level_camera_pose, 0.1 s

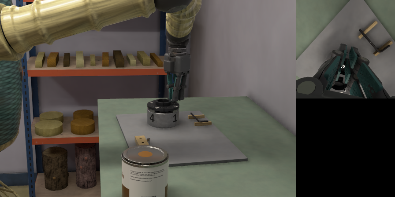R 105 420 1456, 0 100 0, 65 0 -76, 9. Base. Camera 517, 0 29 96, 100 -2 0
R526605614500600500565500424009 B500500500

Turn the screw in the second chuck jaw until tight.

R527605612500600500530500405006
